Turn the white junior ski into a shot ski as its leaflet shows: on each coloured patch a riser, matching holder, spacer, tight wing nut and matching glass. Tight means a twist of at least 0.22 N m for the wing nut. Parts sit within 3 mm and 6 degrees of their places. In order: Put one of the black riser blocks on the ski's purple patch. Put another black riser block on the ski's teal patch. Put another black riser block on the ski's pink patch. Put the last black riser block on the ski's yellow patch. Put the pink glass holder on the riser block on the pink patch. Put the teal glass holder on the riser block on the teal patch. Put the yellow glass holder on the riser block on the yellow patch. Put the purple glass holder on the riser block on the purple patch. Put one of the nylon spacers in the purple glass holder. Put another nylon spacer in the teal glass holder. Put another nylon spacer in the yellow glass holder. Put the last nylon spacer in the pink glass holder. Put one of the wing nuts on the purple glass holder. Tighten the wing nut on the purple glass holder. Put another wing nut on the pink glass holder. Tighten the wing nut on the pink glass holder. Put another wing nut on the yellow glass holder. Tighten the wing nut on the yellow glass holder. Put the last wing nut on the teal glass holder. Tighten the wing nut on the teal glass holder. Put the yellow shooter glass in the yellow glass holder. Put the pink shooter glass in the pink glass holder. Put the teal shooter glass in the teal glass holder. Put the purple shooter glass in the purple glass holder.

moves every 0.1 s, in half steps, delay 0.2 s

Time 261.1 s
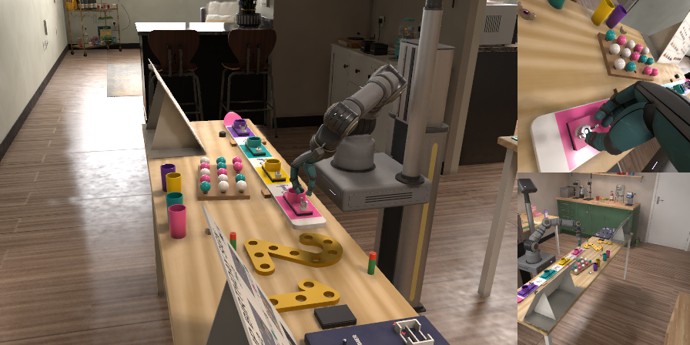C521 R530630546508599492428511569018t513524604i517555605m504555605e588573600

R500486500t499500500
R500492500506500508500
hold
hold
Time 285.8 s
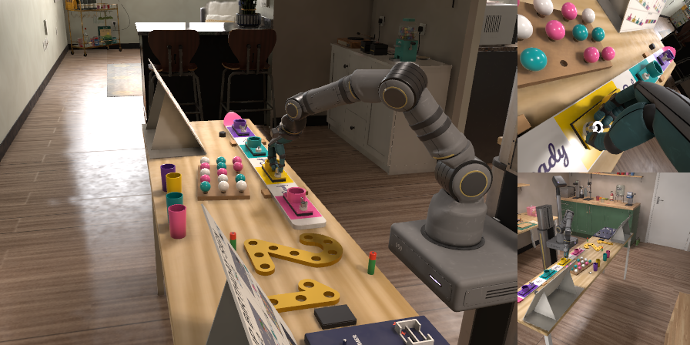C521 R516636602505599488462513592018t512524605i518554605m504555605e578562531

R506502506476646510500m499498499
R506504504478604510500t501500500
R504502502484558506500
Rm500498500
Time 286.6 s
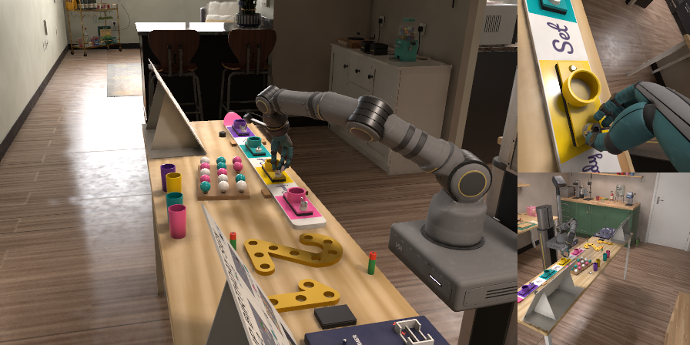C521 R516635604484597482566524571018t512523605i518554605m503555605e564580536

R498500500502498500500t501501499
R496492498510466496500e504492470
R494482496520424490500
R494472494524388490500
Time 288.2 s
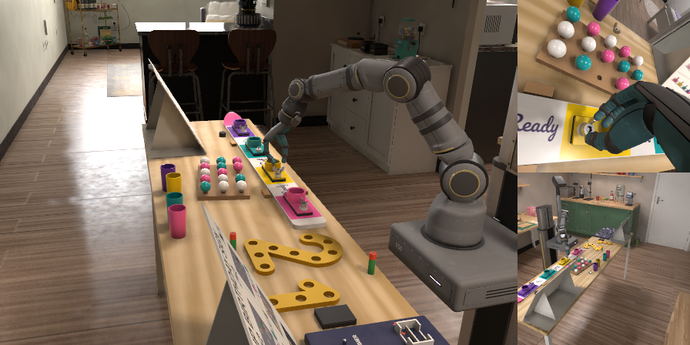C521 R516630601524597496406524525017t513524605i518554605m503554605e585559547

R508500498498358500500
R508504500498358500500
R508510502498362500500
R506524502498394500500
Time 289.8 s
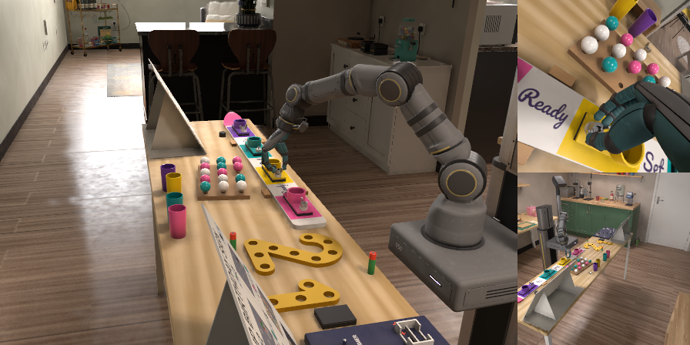C521 R516636601525597497404525510018t512524605i518554605m503555605e583562550

R502498504512638516500
R500498506508640508500m500498499
R498494506506642502500
R500494508502642500500m500498499
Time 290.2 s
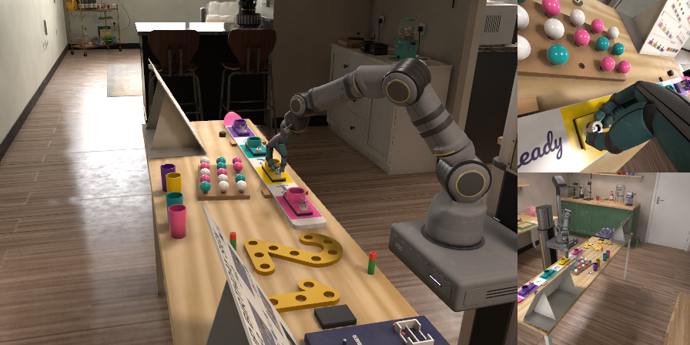C521 R516636602509599490436513576018t512524605i518554605m504556606e582559535

R500496506498642500500m500498499
R504500506486640504500
R506504506478636508500m500497499
R506504506478602510500
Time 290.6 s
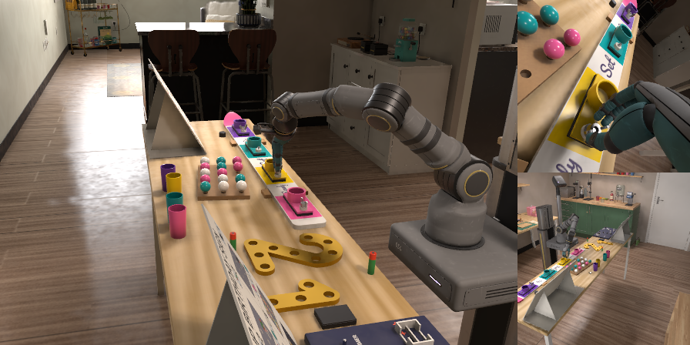C521 R515635603498599488509512599018t512524605i518554605m504556605e569572525

R504502502486560506500t502501499
hold
hold
Rm499499500
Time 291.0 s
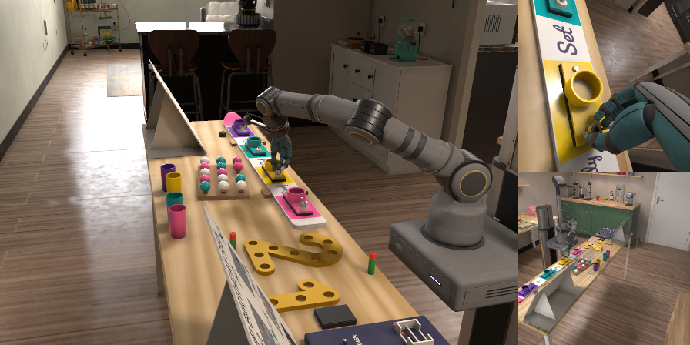C521 R516636604484597483564523573018t512523605i518554605m504554605e563581534

hold
R498496500502484498500
R496488498514446492500
R494478494522404490500t501502500m500499500
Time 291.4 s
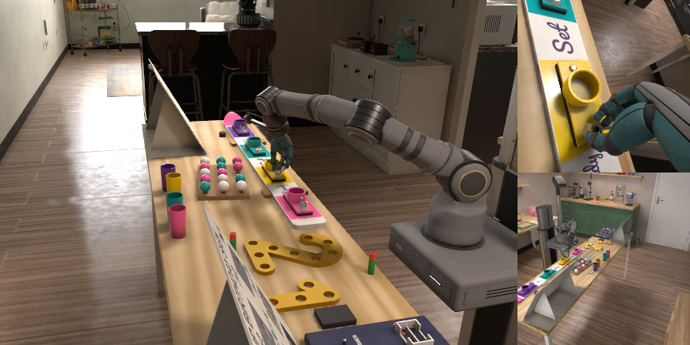C521 R516636604484597483566524571018t513523604i518554605m503554605e563582535

R494468492522376492500
R496468492516364496500t500500501m501501500
R498474494510360498500
R500484494504360500500t499499500
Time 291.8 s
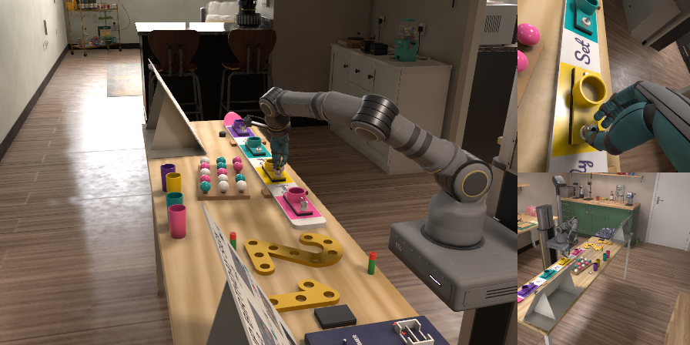C521 R515633603494599486533515593016t513525604i518554605m503553605e566576528

R500492494500360500500e585422563
R500496494496360496500e569446583
R498498496488362488500
R498498498486364480500
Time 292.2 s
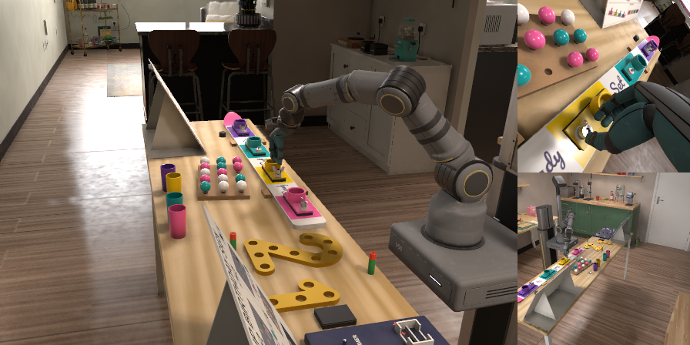C521 R516630602505599489457512590017t513524605i518554605m504554605e579561530

R498498498488364478500
R500498496492362484500
R504500496496360492500
R506500496496358496500
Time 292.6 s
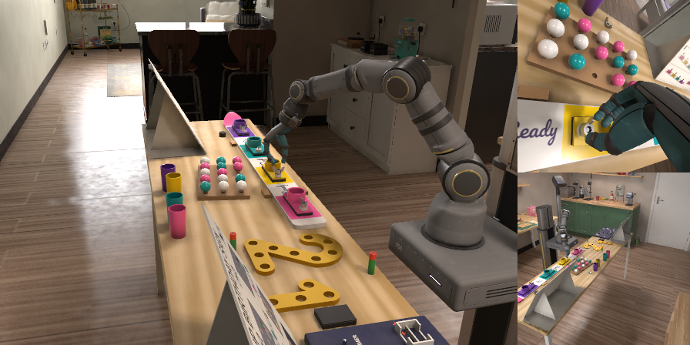C521 R516630602522597494409522534017t513524604i518554605m504554605e584559544

R508500498498358500500
R508502498498358500500
R508506500498358500500
R506516500498376500500
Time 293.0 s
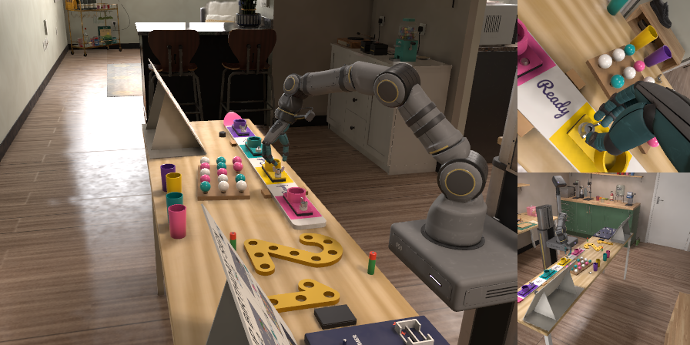C521 R517630601524596512413527459017t513524604i518554605m504554605e582565555

R504532502498416500500
R502540500500474500500
R498532500500544500500
R496516498500596500500e516458466
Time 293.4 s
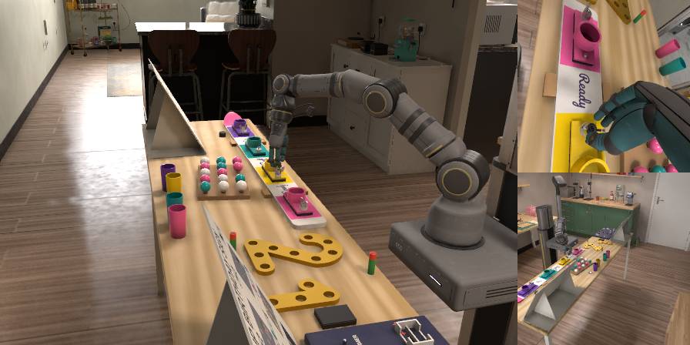C521 R517632602510597524460526412017t513524604i518554605m504554605e578574563

R494502500500628500500e521446452
R492498500500640500500
R492498502500642500500
R494498504500642502500m499499500
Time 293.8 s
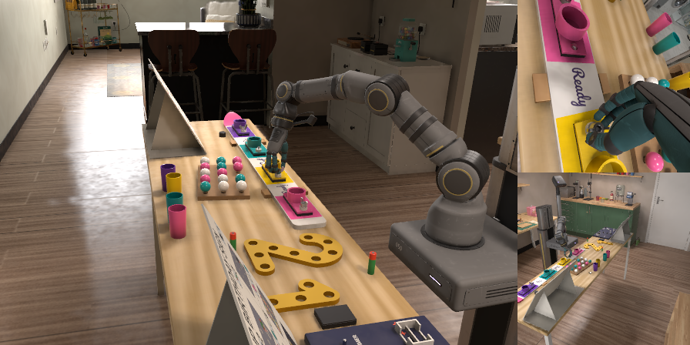C521 R517636602518597518432526432018t512524604i518554605m504555605e579570559

R494498506500640506500t501501500
R496498506502640512500
R498496506508638522500
R502496504512636524500
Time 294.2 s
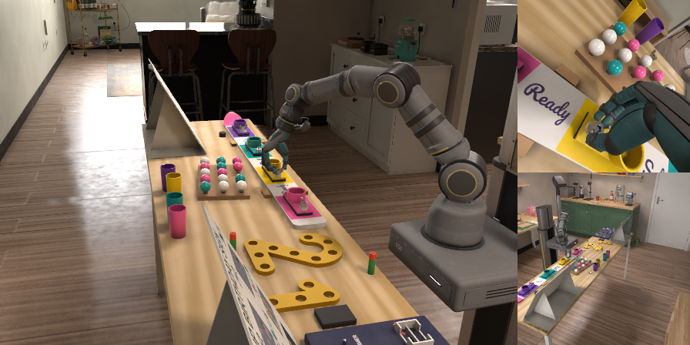C521 R516636601526597500403526501018t512524604i518554605m503556605e582563550

R502496504514636520500e472506394
R500498506510638512500m500498500
R498496506508640504500
R498494506504642500500
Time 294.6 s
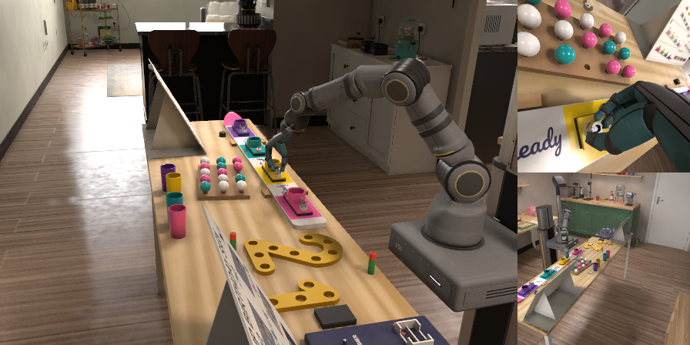C521 R516636602510599490430514570018t513524604i518554605m503556606e582559537

R500494506500642500500m500498499
R502498506492640502500
R506502506482638506500
R508504506476622510500
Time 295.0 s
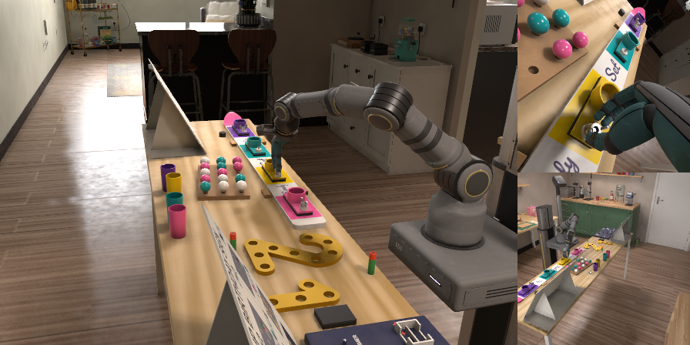C521 R515635603500599488500512599018t513524604i518554605m503555606e569572524

R506504504482582508500t501500500m500498499
hold
R500500500496512502500t501501500
hold
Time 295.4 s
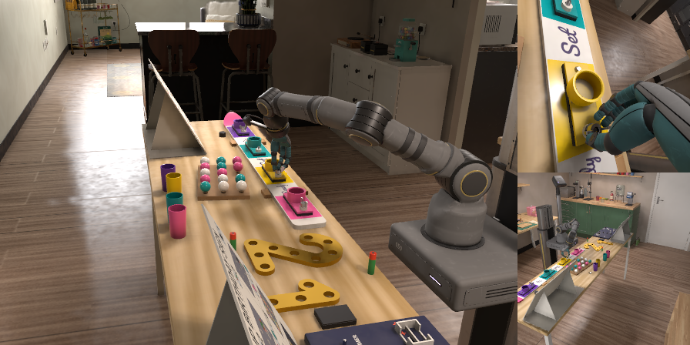C521 R516636604485597483562522575018t512523605i518554605m503554605e562582533

hold
R496490498510458494500
R494480494520416488500t501502500
R492470492524378490500e537442425
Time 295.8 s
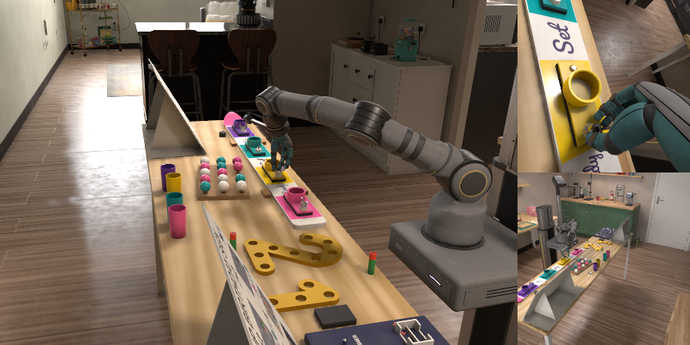C521 R516636604483597482566524571018t512523605i518554605m503554605e562583534

R496468492520366494500t501501500m500501500
R498472494512360498500t500499500
R500480494506360500500
R500490494502360498500
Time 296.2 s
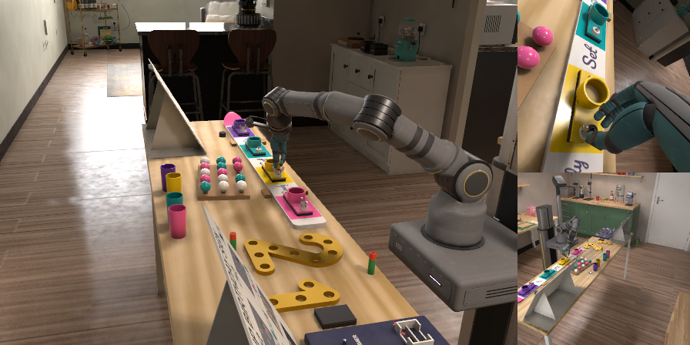C521 R515632603497599487520513597016t513525605i518554605m503553605e567575525

R500496494498360498500
R498498496492362490500
R498496498486364482500
R498496498488364478500
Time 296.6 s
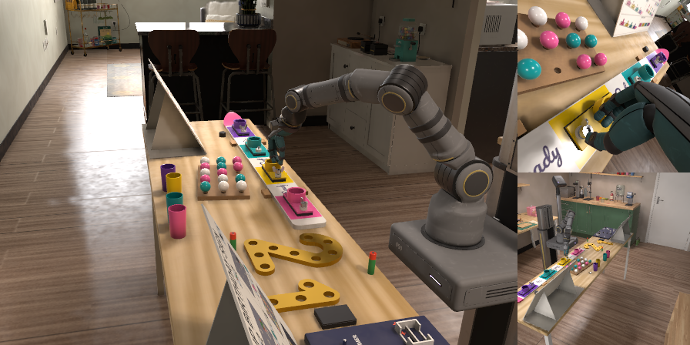C521 R516630602507599490445512583018t513524605i518554605m503554605e580560531

R500498496490362482500
R502500496494360490500
R506500496496358494500e481540564
R508500498498358498500
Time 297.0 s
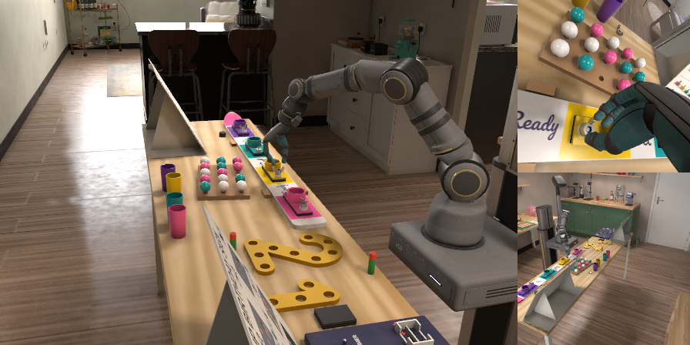C521 R516630601524597496405524522018t513524605i518554605m503554605e583560546

R508502498498358500500
R508506500498358500500
R508512500498366500500
R506528500498402500500
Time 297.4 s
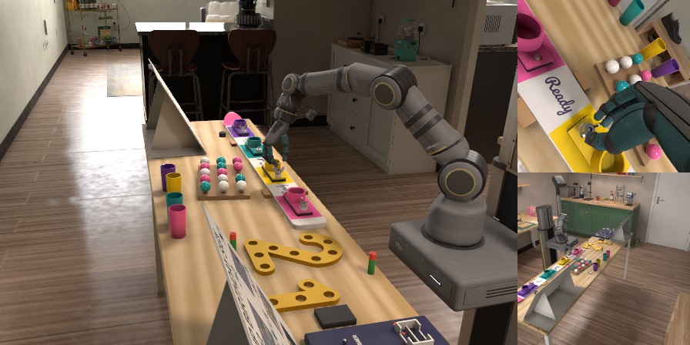C521 R517630601522596515419526448018t513524605i518554605m503554605e580567556

R502540500500454500500
R498534500500524500500
R496520500500584500500
R494504500500622500500
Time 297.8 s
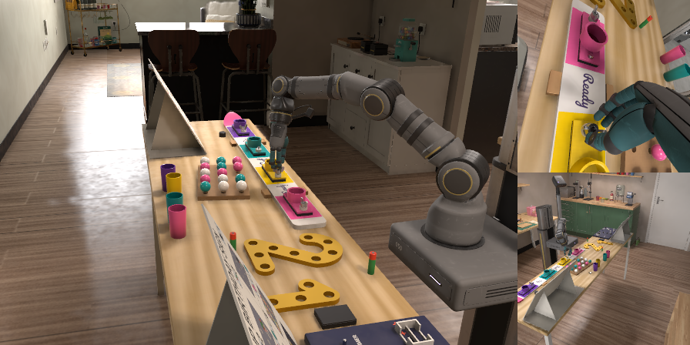C521 R517634602509597524464526411018t513524605i518554605m503554605e577575562

R492500498500638500500
R492498502500640500500
R492500504500642502500e513460436
R494498506500640504500t500501500m500499501e509466432
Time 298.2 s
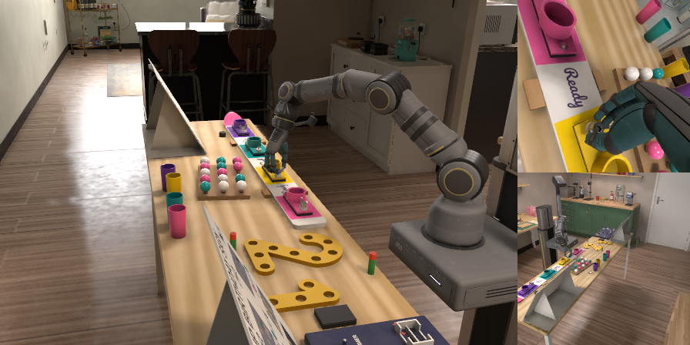C521 R517636601521597516423526442018t513523605i518554605m504555605e579568558

R496498506502640510500
R500496506506638518500
R502498504512636524500
R502498504514636522500
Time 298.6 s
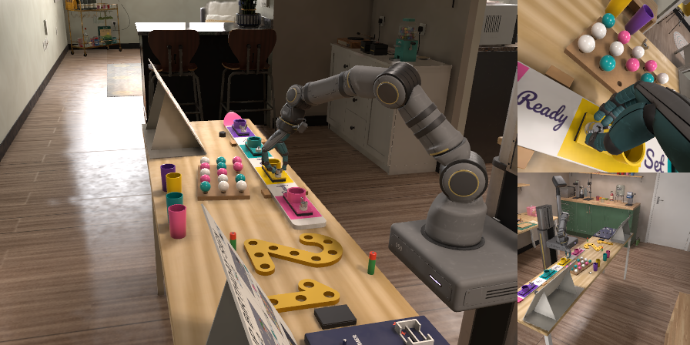C521 R516636601525597497404525514018t512523605i518554605m504555606e581562547

R500498504512638514500m499499499e450534391
R498496506508640506500
R498496506504640502500
R500494506500642500500
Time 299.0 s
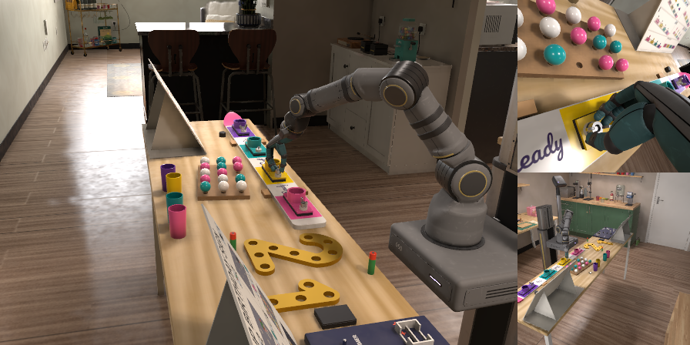C521 R516636602508599490440513579018t513524605i518554605m504555606e579561533

R502498506496642500500m500498499
R504500506484640504500
R506504506478630510500m500497499
R508504504480594510500
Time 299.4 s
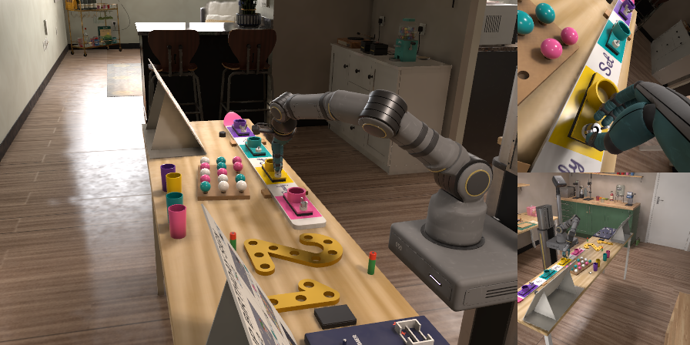C521 R515636603498599487513513598018t512524605i518554605m503556606e566576524

Rt501501500
R502500500
Rt502501499
hold
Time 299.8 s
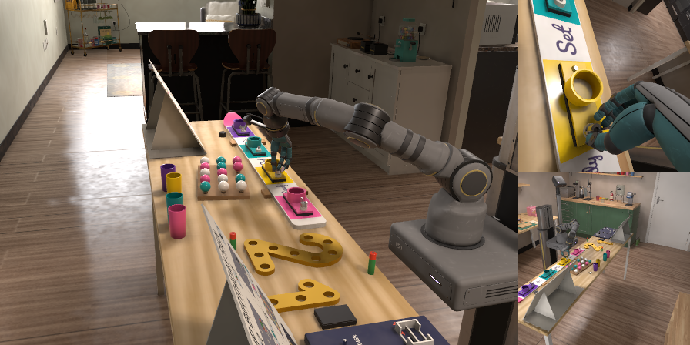C521 R516636604484597483565523573018t512523605i518554605m503554605e562583533

hold
hold
R496490498510458494500m501499500
R494480496520416490500e517472438
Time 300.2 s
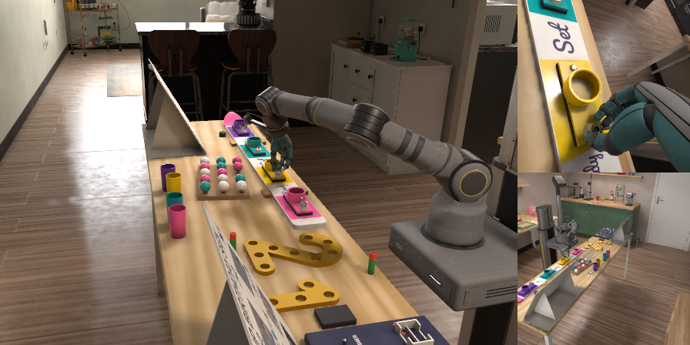C521 R516636604484597483566524571018t513523604i518554605m503554605e562583534

R492470492524378490500t501502500
R496466492520366494500t500501501m500501500
R498472494512362498500t499500501
R500480494506360500500
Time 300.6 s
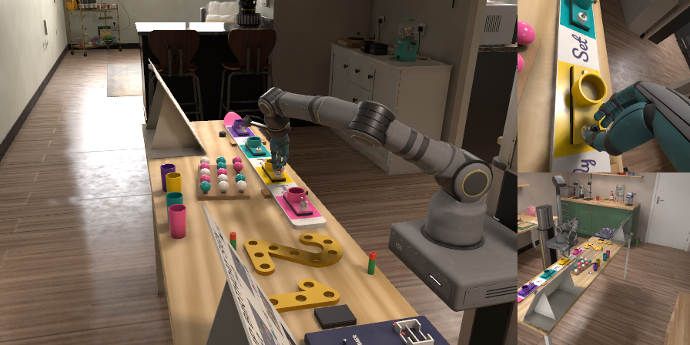C521 R515634603493599486538516591017t514524604i518554605m504553605e564580527

R500492494500360498500
R500496494498360498500
R500496496490362490500
R498496498486364482500
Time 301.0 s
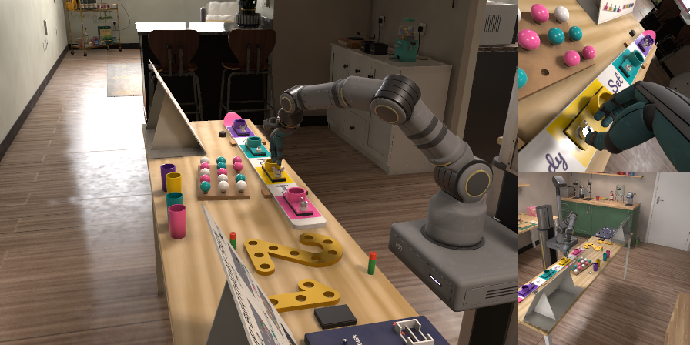C521 R515630602504599489462512592017t513524605i518554605m504554605e576564526

R498496498488364478500e497516590
R500498496492362482500
R502500496496360490500
R506500496496358496500
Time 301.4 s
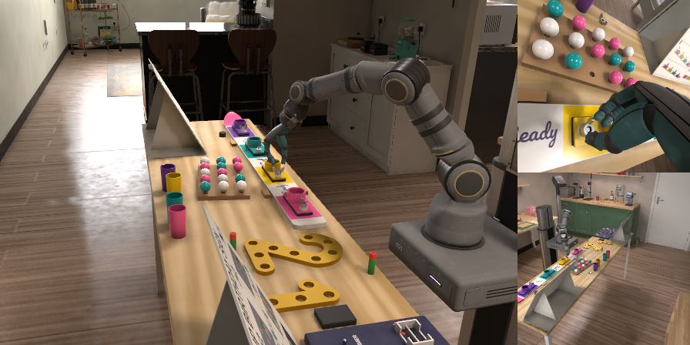C521 R516630602520598493411522540017t513524605i518554605m504555605e583560542

R506500498498358498500
R508502498498358498500
R508506500498358500500
R508512502498366500500
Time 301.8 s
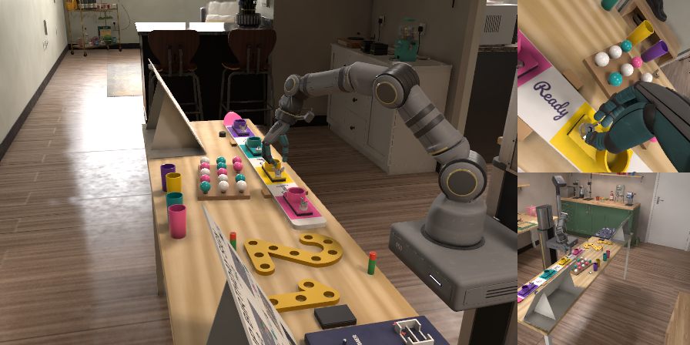C521 R516630601524596510410526465017t513524605i518554605m504555605e581565553

R506528502498404500500
R504540500498454500500
R500536498500526500500e496494490
R496520498500582500500
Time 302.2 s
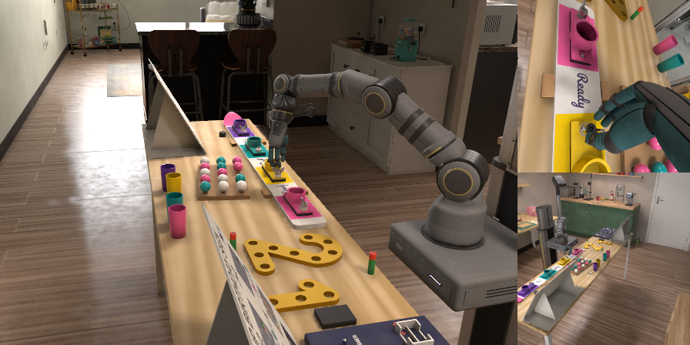C521 R517632602511597524458526413017t513524605i518554605m504555605e577574561

R492506498500622500500
R492500500500636500500
R492498502500642500500
R494498504500642500500
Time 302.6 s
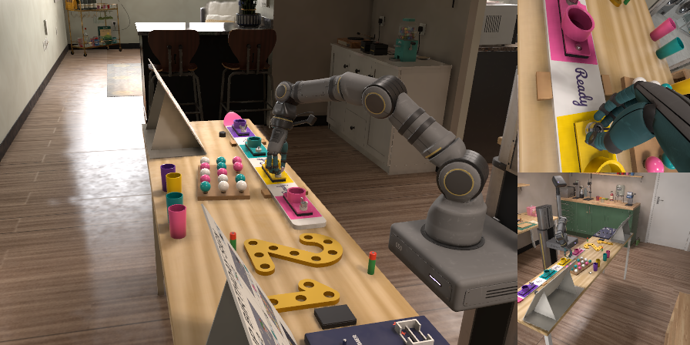C521 R517636602517597519436526428017t513524605i518554605m504555605e577571558

R494498506500642504500
R496498506502640510500t501500499m499499500
R498496506506638520500e509470418
R500496504512636526500
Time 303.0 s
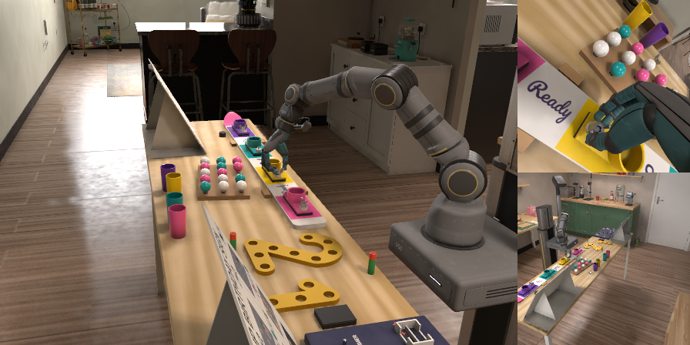C521 R516636601526597501404526496018t512524605i518554605m504556605e580564550

R502496504514636522500
R502496504512636514500m500498500
R500496506508638506500
R498494506504640502500
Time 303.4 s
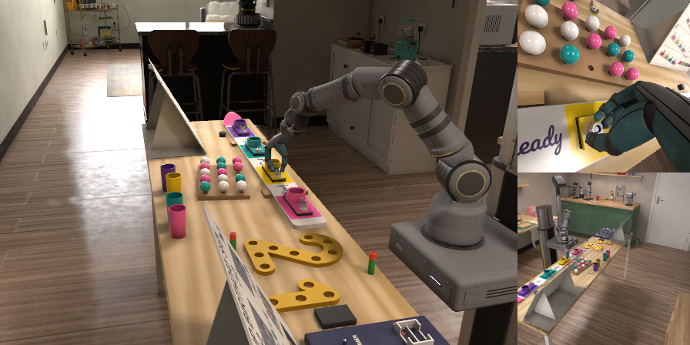C521 R516636602511599490426515566018t513524604i518554605m503556606e580560536

R500496506500642500500m500497499
R502498506494642500500e426606501
R504502506484640504500t500501501
R506504506476632508500m500497498
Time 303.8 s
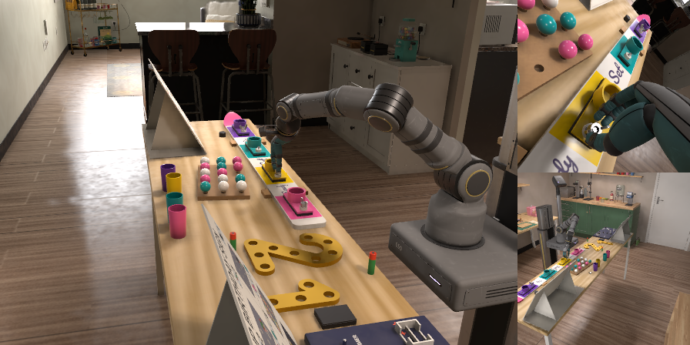C521 R515636603500599488493512599018t513523604i518554605m503556606e569572523

R506504504480594510500
R504502502486552506500
hold
hold
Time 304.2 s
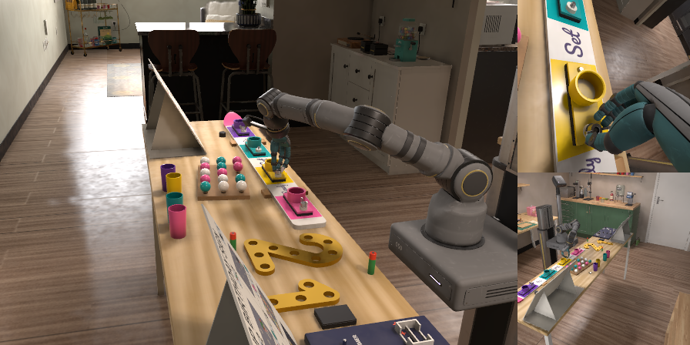C521 R516636604486598483560522577018t512523605i518554605m503554605e561584531

hold
Rt501502499
R498496498506478496500
R496486496516438490500
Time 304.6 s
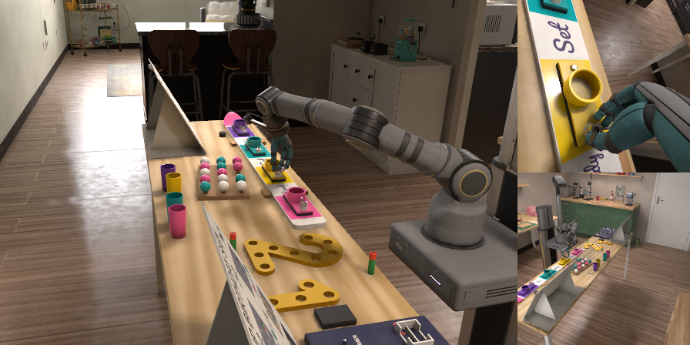C521 R516636604483597482566524571018t512524605i518554605m503554605e561585533

R494474494524398488500m500499500
R494466492522372492500
R496468492516362496500t500499500m500501501e561412453
R498476494508360500500m500501501e576402493
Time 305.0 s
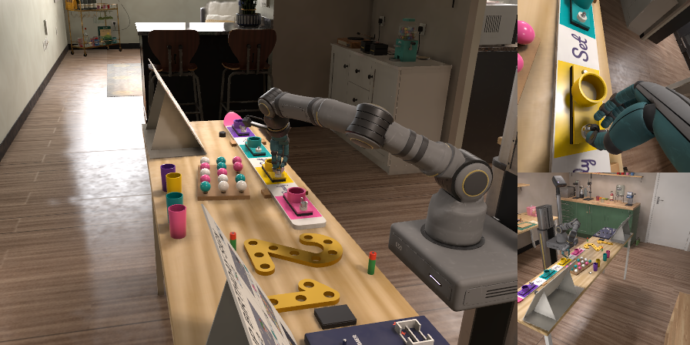C521 R515634603494599486538516591015t513525604i518554605m503553604e562582528

R500488494504360500500
R502494496500360500500m500501500
R500496496494360494500
R498496496488362484500
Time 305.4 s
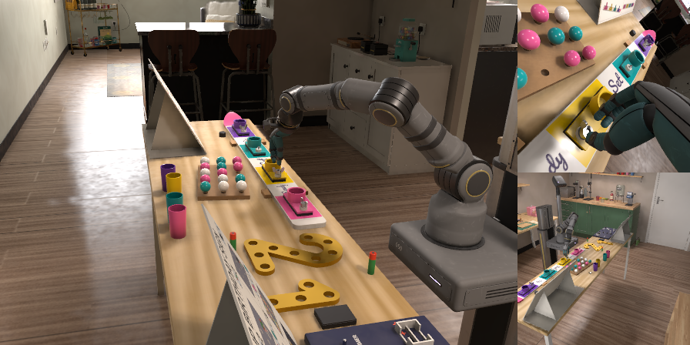C521 R515631602504599489462512592017t513524604i518554605m503554605e573567524

R498496496486364478500
R498498496490364480500
R502500496494362486500e485530576
R504500496496360494500
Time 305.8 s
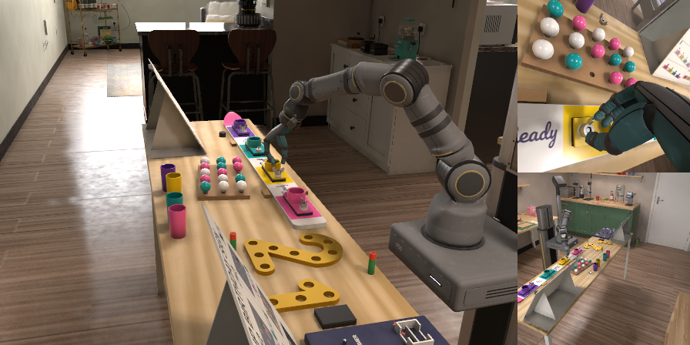C521 R516630601521598493411522539017t513524604i518554605m503555605e582560539

R506500496498358496500
R508500498498358498500
R508504500498358498500
R510508502498358500500
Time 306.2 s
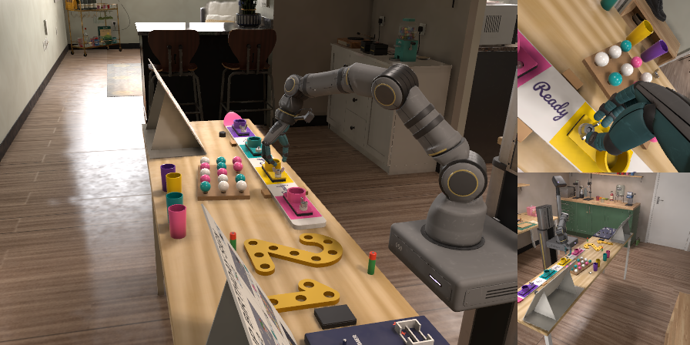C521 R516630601524596510410526465017t513524604i518554605m503555605e580564551

R508520502498382500500
R506536502498424500500
R500538500500490500500
R496528498500556500500
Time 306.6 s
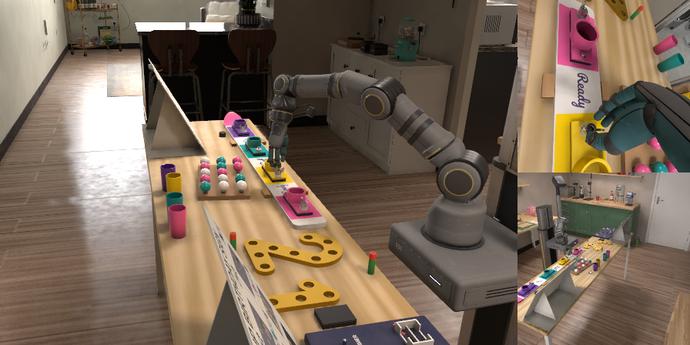C521 R517632602511597524458526413017t513524604i518554605m503555605e577573560

R494512498500606500500
R492502498500632500500e519446450
R492500500500640500500e517448442
R492498502500642500500e513456436
